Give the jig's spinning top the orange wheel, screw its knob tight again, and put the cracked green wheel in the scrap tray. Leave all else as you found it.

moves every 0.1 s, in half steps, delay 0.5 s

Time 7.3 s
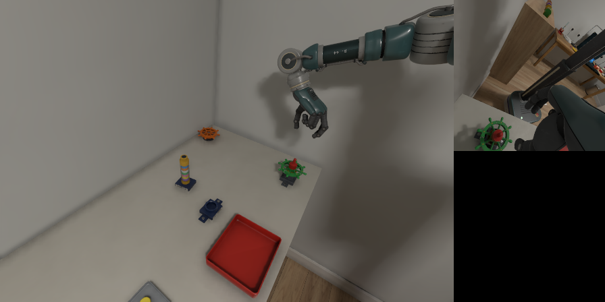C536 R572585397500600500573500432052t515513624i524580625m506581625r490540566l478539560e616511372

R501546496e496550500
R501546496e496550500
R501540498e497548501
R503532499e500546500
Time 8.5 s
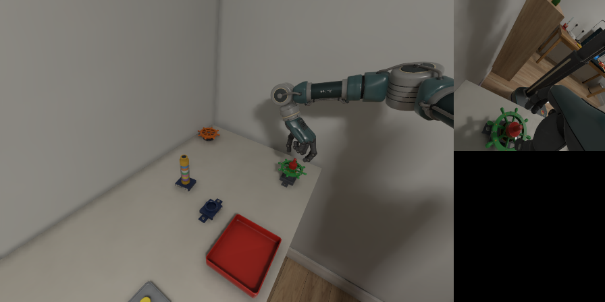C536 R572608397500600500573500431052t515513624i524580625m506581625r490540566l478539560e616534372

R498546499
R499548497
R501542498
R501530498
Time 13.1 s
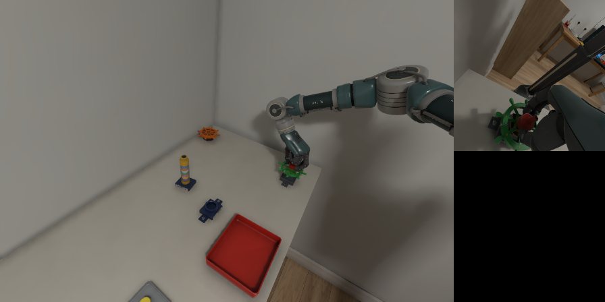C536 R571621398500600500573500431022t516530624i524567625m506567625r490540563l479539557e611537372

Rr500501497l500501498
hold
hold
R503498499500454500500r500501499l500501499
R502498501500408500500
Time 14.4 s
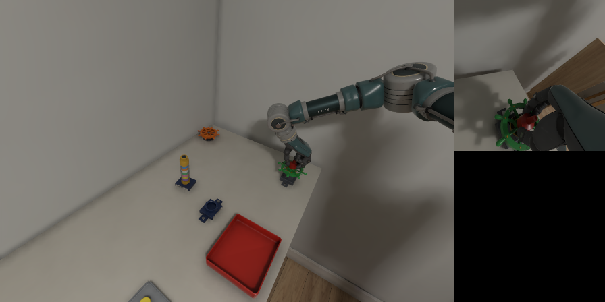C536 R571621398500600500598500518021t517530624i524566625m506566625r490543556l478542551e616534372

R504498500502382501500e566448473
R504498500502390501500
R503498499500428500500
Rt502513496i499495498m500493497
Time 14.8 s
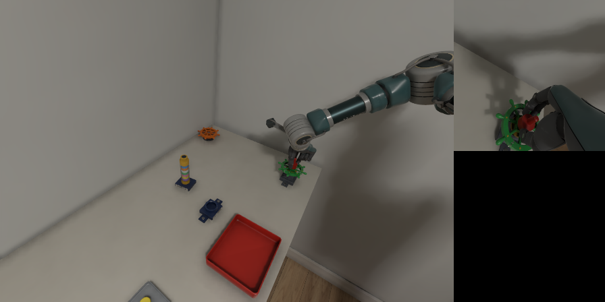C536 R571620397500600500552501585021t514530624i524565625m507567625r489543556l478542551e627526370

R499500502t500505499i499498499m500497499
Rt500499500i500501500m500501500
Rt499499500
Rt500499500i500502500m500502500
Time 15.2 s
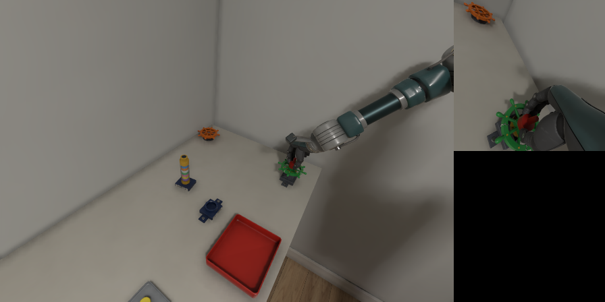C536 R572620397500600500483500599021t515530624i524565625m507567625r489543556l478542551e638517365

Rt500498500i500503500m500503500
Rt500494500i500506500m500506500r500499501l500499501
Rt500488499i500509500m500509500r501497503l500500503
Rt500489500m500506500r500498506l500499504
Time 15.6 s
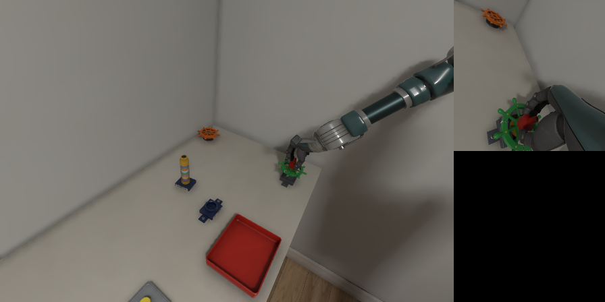C536 R572620397500600499481501598025t515528624i524567625m507568625r489543556l478542551e638516365

Rt500494500r500499504l501498506
Rt500499500r500500503
Rt500501500r500500502l501500502
Rr500500502l500500502
Rr500500502
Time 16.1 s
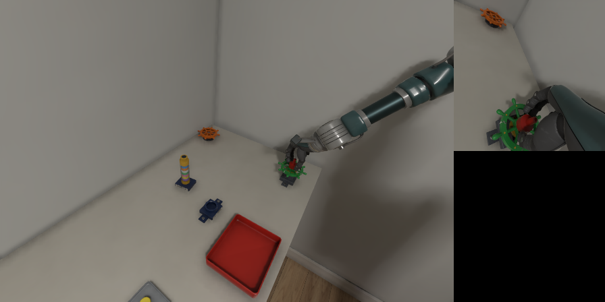C536 R572620398500600499482501598040t515520624i524574625m507576625r490540558l478541553e638516365

Rr500500502
Rr500500502l501499501
Rr500500502
R498500499500526500500
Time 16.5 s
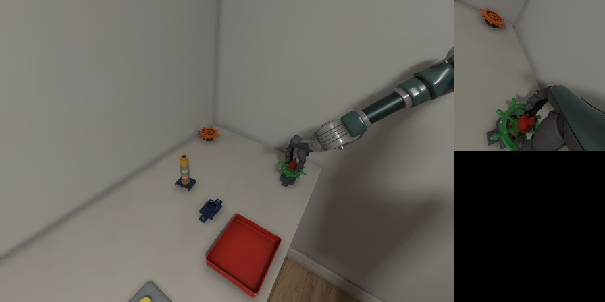C536 R572620398500600499482501598045t515517624i524577625m507577625r490540563l478540559e638516365

R496498499500574500500
R493498497500612500500
R495500496500626500500
R499500497501628498500
R501500498501628498500
R501500498498628499500
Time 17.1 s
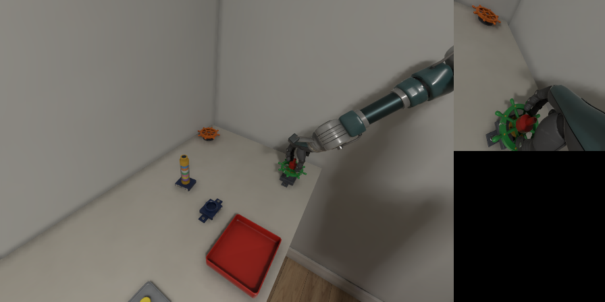C536 R572620398500600499504501600045t515517624i524577625m507577625r490540566l479539560e635519366

R501500498498626499500
R503498497498626499500
R503498497500626500500
R503500497500626500500
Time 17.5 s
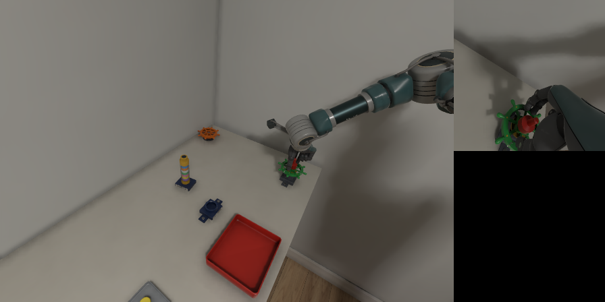C536 R571620398500600500580500560045t515517624i524577625m507577625r490540566l479539560e621530371

R503500497500626500500
R503498497500626500500t500502500i499500500
R503498497500626500500t501506500i499497500m500497500r500500499l500501499
R503498497499626502500t500504500i500496500m500495500r500501500
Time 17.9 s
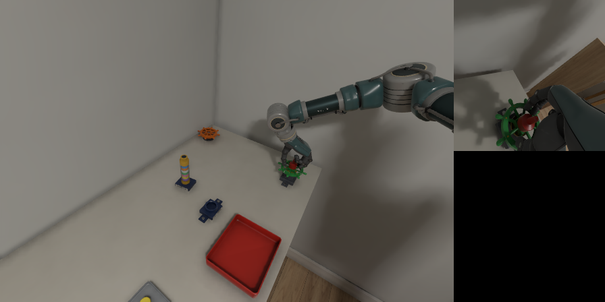C536 R571620398500600500597500475045t515517624i524577625m507577625r490540566l479539560e612536372

R503498497499626502500t500503500i500496500e550474497
R503498497500626500500t500503500i500496500m500495500r500500501l500500501
R502498494499626502500t500503500i500496500m500495500e573464489
R504498495499598502500t500503500i500496500
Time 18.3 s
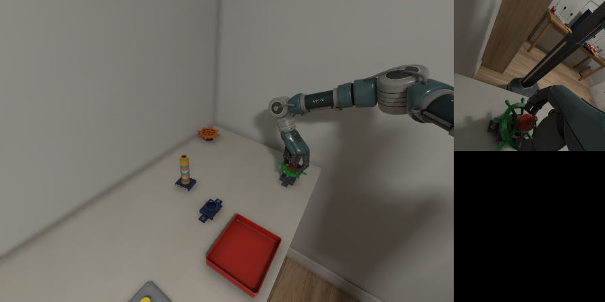C536 R571621398501600500540500409043t515518624i523576625m507577625r490540566l479539560e612536372

R502498494501552503500t500503500i500496500m500495500
Rt500503500i500496500m500495500
R500500496t500504500i500496500m500495500
Rt500504500i500496500m500498500
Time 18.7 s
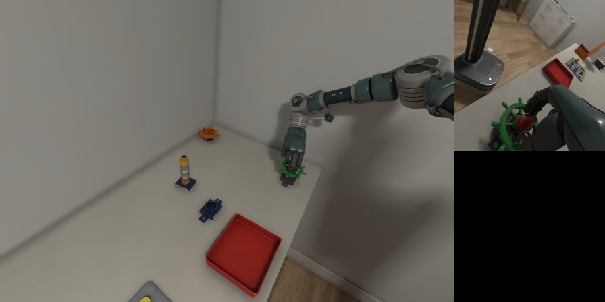C536 R571621398501600500454500411033t515523624i524571625m507570625r490540566l478539560e625529371

Rt500499500i500496500m500501500
Rt500502499i500499500m500498499
Rt500508498i499498499m499495498r500500498l501500498
Rt500509498r500500497
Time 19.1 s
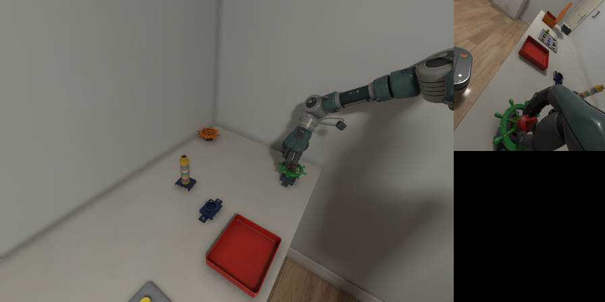C536 R571621398500600500435500424025t515525624i524566625m507565625r490540566l478539560e630526369

Rt501510498i499497499l501500497
R501500498i500496499m500495498r500500497l501500497
Rr500500497
Rt500509498r500500497l500500498
Rr500500497l500500498
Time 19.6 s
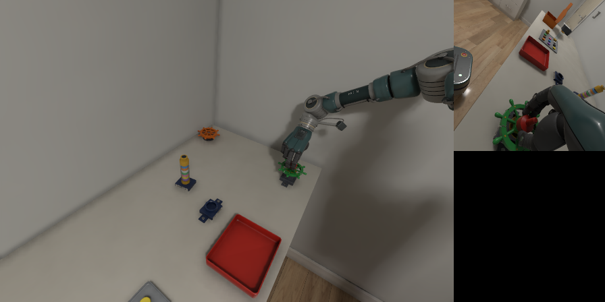C536 R572621398500600500435500424023t515527624i523565625m506565625r490540565l479539559e630526369

R501500496500492500500
R501500498500450500500r500501497l500501498
R501498498500404500500
R498500499501378498500
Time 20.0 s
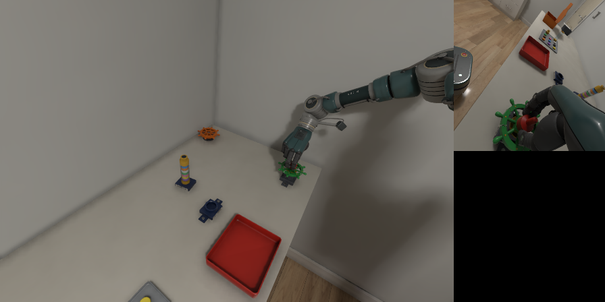C536 R572621398500600500435500424023t516527624i524565625m506565625r490540561l479540555e630526369

R501500498501374498500t500511498i499496499m500493498r500501498l500501498
R501498498501374498500t500512497i499495499
R501498498501374498500i499494499m500492498
R501498498501372498500i499494498r499502499
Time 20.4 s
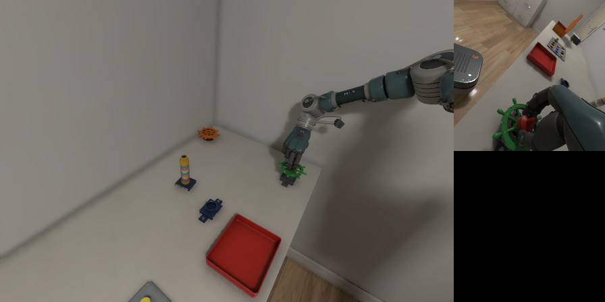C536 R572621398499600500464500407022t516527624i524564625m506565625r490541558l479540553e623530371

R500498500500372500500t499512497
R500498500502374501500
R500498500502374501500
R501498498502374501500
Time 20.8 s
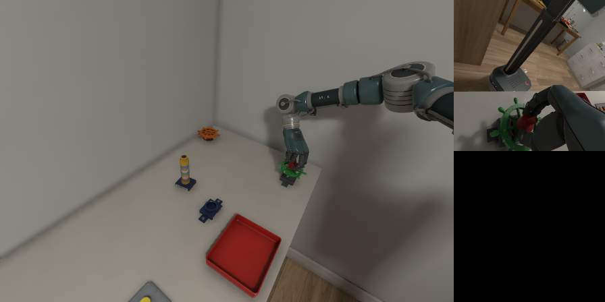C536 R572621398500600500549500413022t516528624i524565625m506565625r490541556l478541551e612536372

R499498497502374501500e542480496
R499498497502374501500
R499498497502374501500e564466490
R499498497500374500500
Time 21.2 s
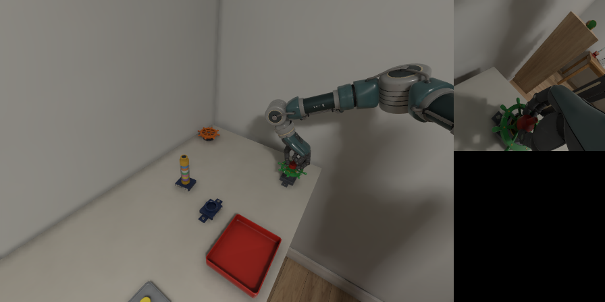C536 R572620398500600500599500485022t516528624i523564625m506565625r490543556l478541551e613535372

R499498497500374500500
R501498496502374501500
R500498496502382501500e564448471
R500498496502422501500
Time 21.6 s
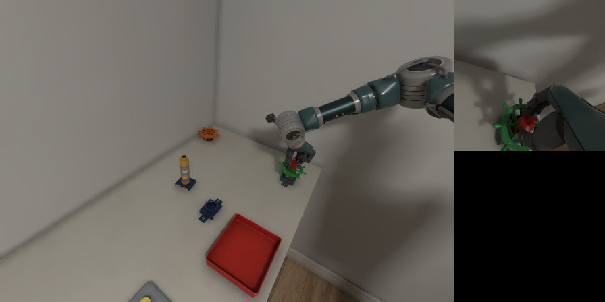C536 R572620398500600500574500568022t515528624i523564625m506565625r490543556l478541551e623529371

R499498497500468500500t500509498i499496499m500494498
Rt500503499i500499499m500498499
Rt500499500i500501500m500501500
R499498497t500499500i500501500
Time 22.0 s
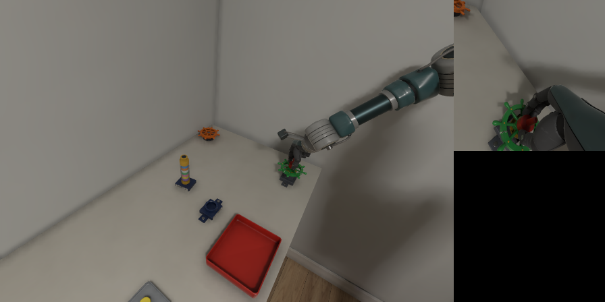C536 R572620397500600500495500600022t515528624i523564625m506565625r490543556l478541551e636518366

R499498497499510502500t500498500i500502500m500502500
R500500500499552502500t500498500i500503500m500502500
R499500502500596500500t500495500i500506500m500507500r500499501l500499501
R498500499500622500500t500492500i500509501m500511500r500499502l501498503
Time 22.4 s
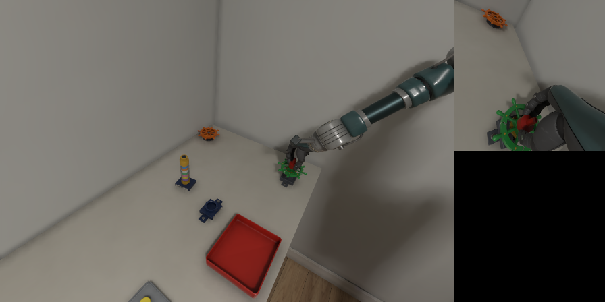C536 R572620397501600500481500598024t515526624i524565624m506565625r490543556l478541551e639517365

R499500497501628498500m500508500r500498506l501498505
R501500498501628498500i500505501r500499504l500499503
R501500498498628499500i500502500l500500502
R501498498498628499500r500498503l500500502
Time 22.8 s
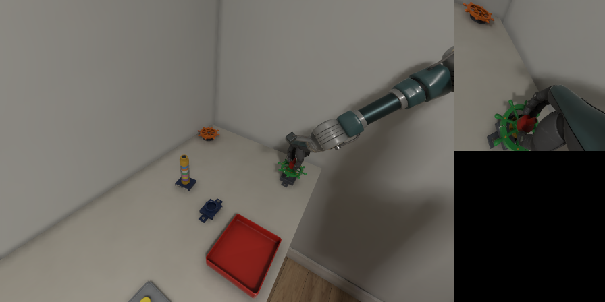C536 R572620398499600499514501599030t515524624i524569625m506569626r490543556l478541551e634521367

R501498496498628499500
R501498496499626497500r500499503
R503500497500626500500r500500502l501500502
R503500497500626500500
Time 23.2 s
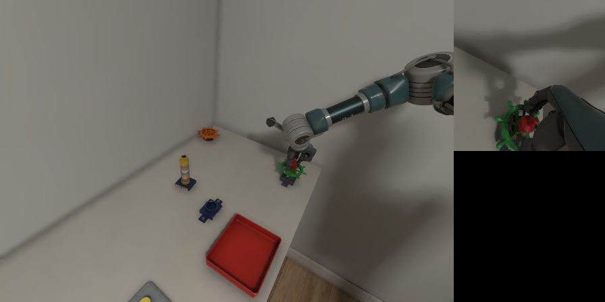C536 R571620398499600500586501551044t515517624i524576626m506577626r490541561l478539555e620531372

R505498498500626500500t500502500i500498500m500498500r500501502l501500502
R503498497500624500500t500505500m500497499r500501501l500500501
R503498497500624500500t500502500i500498500m500497500
R503498497499626502500t500501500m500499500
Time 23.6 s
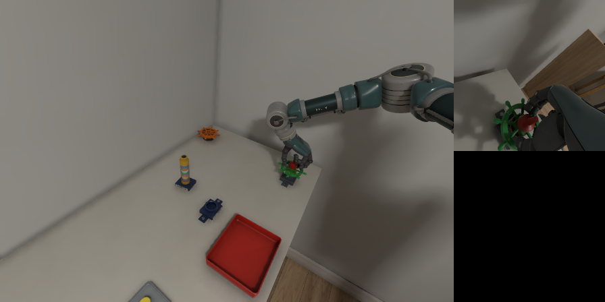C536 R571620398500600500593500464045t515517624i524576625m506577626r490539564l478539558e612536372

R503498497499626502500t500505499i500496499m500497499r500500499l500500499e557470496
R503498497499626502500t500504500i500495500m500495500r500500501l501500500
R501498496499618502500
R504498495500576500500t500503501i500496501m500496501r500500501l500500501
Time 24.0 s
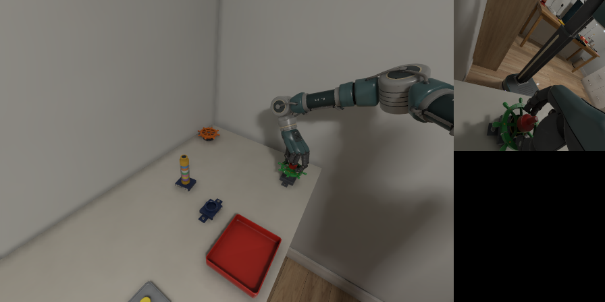C536 R572621398501600500531500405039t515520624i524575625m506574625r490540566l479539559e613535372

R502498494502530501500t500503500i500495500m500495500
Rt499504500i500494500m500495500
Rt499505500i500494500m500494500
Rt499500500i500499500m500499500
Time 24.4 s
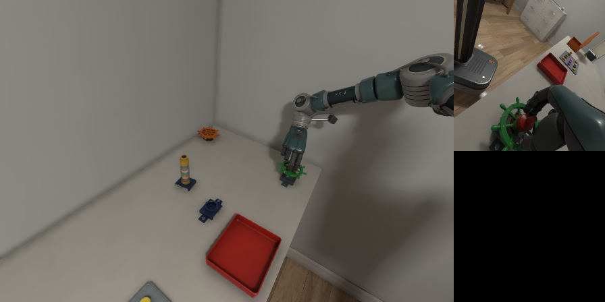C536 R572620398501600500446500416032t515523624i524570625m506570625r490540566l479539559e626528370

R501500498500500500500t500505499i500497499m500497499r500500499l501500499
R501500498500492500500t501511497i499495498m500495497r500500497l501500497
R501500498500450500500t501515496i499493498m500493497
R501500498500404500500t501514496r500500497l501500497
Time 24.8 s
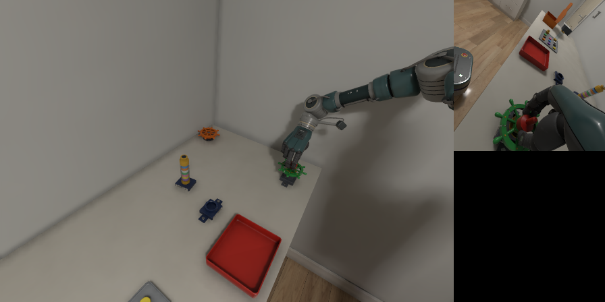C536 R572620398500600500435500424024t515526625i524565626m506565626r490540566l478539560e629525369

R499500497500378500500t501514496i499492498m499492497r500500497l501500497
R501500498500374500500r500500497
R501498498501374498500r500500497l500500498
R501498498503374499500r500500497l500500498
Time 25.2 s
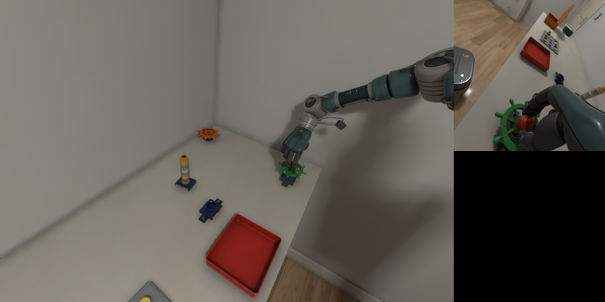C536 R572620398500600500446500416022t516528624i524565625m506565625r490540564l479539558e627527370

R501498498503372499500
R501498498500372500500t500513497r500501498l500501498
R501498498501372498500
R501498498502374501500
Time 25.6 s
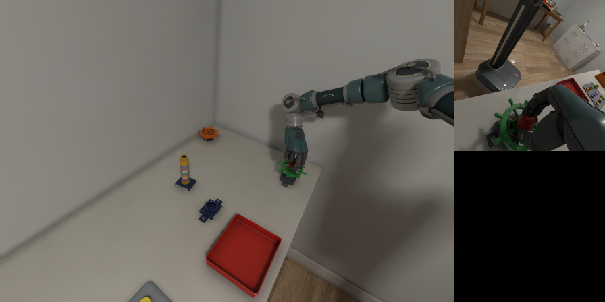C536 R572620398500600500529500404021t516528624i524564625m505565625r490540561l479539555e614535372

R500498500502374501500t499514496r500501498l500501499
R498498499502374501500
R499498497500374500500e553476494
R499498497500374500500r499502499l500501499
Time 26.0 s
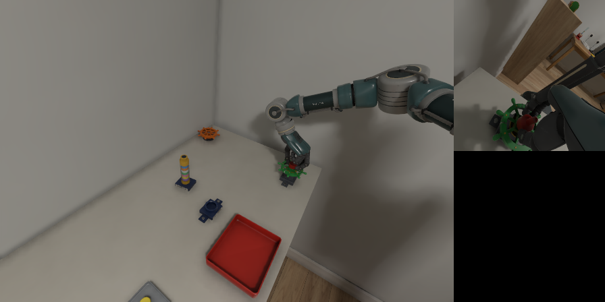C536 R572620398500600500593500464021t516528624i524564625m505565625r490540558l479540552e612536372

R499498497502374501500
R501498496502374501500e568448478
R501498496502374501500
R500498496502382501500
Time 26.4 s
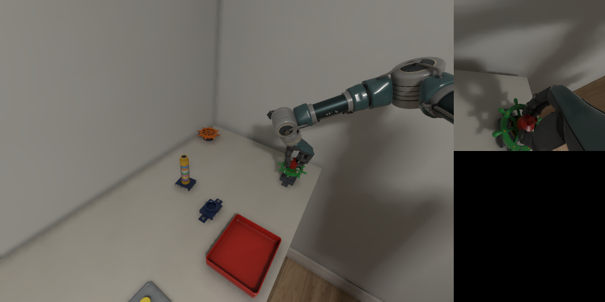C536 R572620398500600500587500550021t515528624i524564625m505565625r491541556l478541551e620531372

R501498496500424500500e535468481
R499498497500470500500t500511497i499495498m501494498
R498498499t500504499i500498499m500498499
Rt500499500i500501500m500501500
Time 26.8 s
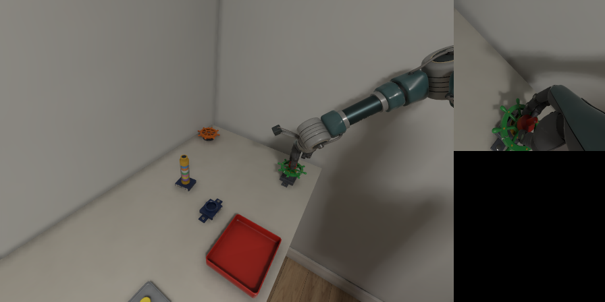C536 R571620398500600500515500599021t515528624i524564625m505565625r490543556l478542551e634521367

Rt500499500i500501500
R501498498500510500500t500498500i500502500m500502500
R500500500500550500500t500498500i500502500m500502500
R499500502500596500500t500495500i500507500m500506500r500499501l500499501
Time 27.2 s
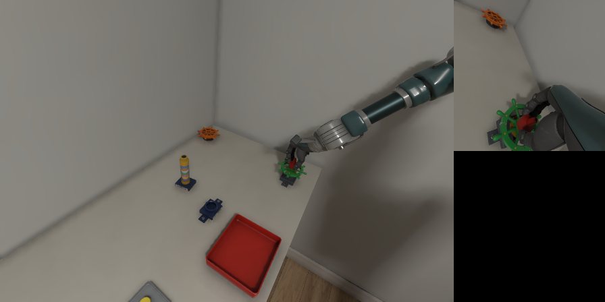C536 R572620397500600500481500598022t515528624i524564625m506565625r490543556l478542551e638517365

R497500501500622500500t500491500i500510500m500510500r500497503
R498500499500628500500m500508500r500498506l501498505
R501500498500628500500m501504500l501499504
R501500496498628499500r500500503l501499506
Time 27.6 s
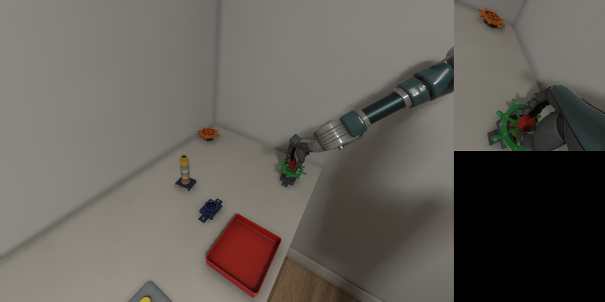C536 R572620397500600500503500600028t515525624i524567625m506568625r490543556l478542551e637518366

R501498496499628497500r500500502
R501498496499628497500r500500502l500499504
R503500499498626499500r500500502l500500502
R503500499500626500500r500500502
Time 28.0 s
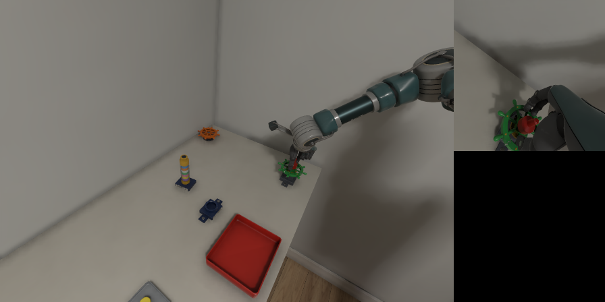C536 R571620398499600500572501569044t515517624i524576625m506577625r490540561l478540555e623528371

R503498497500626500500r500500502
R504498495500626500500t500503500i499498500m500498500r500500502
R503498497500626500500t500505500r500500501
R503498497500626500500t500502500m500498500
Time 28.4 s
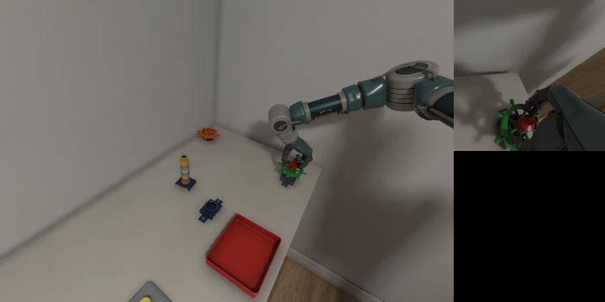C536 R571620398500600500599500486045t515516624i524576625m507577625r490540564l478539559e613535372

R503498497499626502500t500501500
R503498497501626503500t500506499i500497499m500497499r500500499l501500499e560470495
R503498497501626503500t500504500i500495500m500495500r500500501l501500500
R502498494499618502500t500504500r500500501
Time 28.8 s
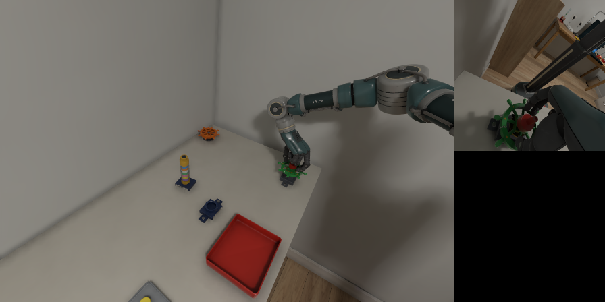C536 R572620398501600500550500414042t515518624i524575625m506575625r490540566l478539560e612536372

R506498496500576500500t500503501i500497501m500496501r500500501e547472488
R502500494500530500500t500503500i500496500m500495500
Rt500504500i500495500m500495500
R499500497t500505500i500494500m500494500
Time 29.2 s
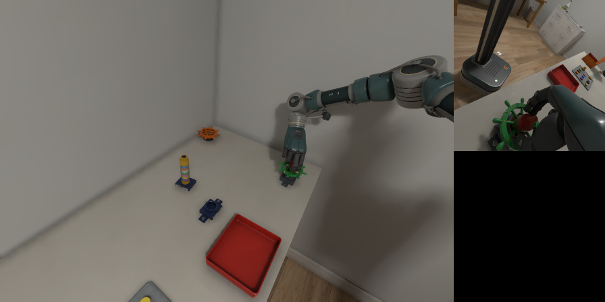C536 R571620398500600500454500411033t515523624i523571625m506571625r490540566l479539559e623530371

Rt499500500i500495500m500499500
Rt500504499i500499499m500498499r500500499
R503500497500492500500t501510497i500497498m500496497r500500497l500500498
R503500497502450501500t501514496i499496498m499494497
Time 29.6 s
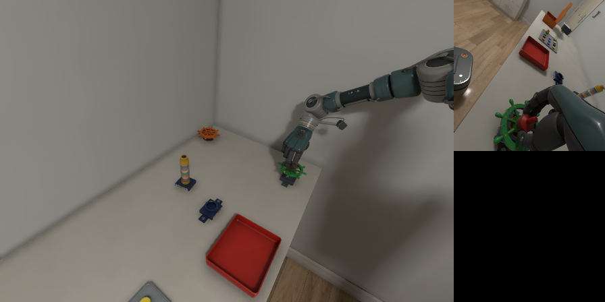C536 R572620398501600500435500424026t515526624i523567625m506567625r490540566l479539560e629526369

R501500498502404501500t501510497i499496499m500495498r500500497l500500497
R497500497500378500500t500509498i499495499m500494499r500500497
R499498497499374497500t500510498m500493498r500500497l501500498
R501498498501372498500t499512497i499494499r500500497l501501498
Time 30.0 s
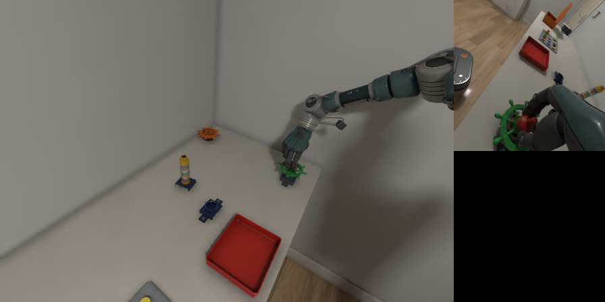C536 R572620398500600500436500423024t515527624i524566625m507566625r490540565l479539559e629526369

R501498498501372498500t499513496i499494498m500493497r500500497l501501498
R501498498500372500500i499493498l500500498
R501498498500374500500r500501497l500500498
R501496498502374501500l500500498
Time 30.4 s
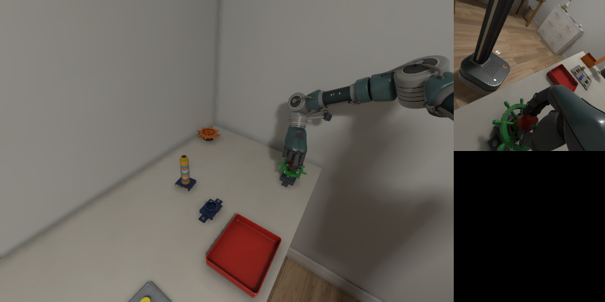C536 R572620398500600500507500400022t517528624i523565625m506565625r490540562l479540556e617533372

R501496498503372499500
R501498498503372499500
R499498497502374501500t499513497r500501499l500501499e544480497
R499496497500374500500
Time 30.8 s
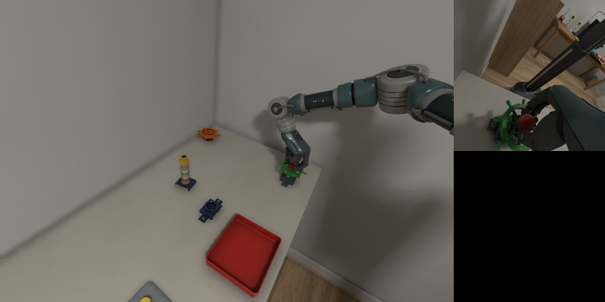C536 R572620398500600499582500443022t516528624i523565625m506565625r490540559l479540553e611536372

R499496497500374500500
R501498496500374500500i500494499r499501499l500501499e566456484
R501498496502374501500
R500498496501374503500
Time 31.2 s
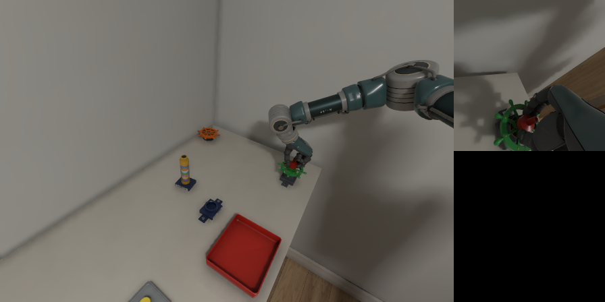C536 R572620398500600500596500530022t516528624i523565625m506565625r490541557l479541552e617533372

R501498496500382500500e560444471
R501496496500424500500
R501498498502470501500t499510498i499496499m500494499r500501500
Rt500503499i500499499m500498499
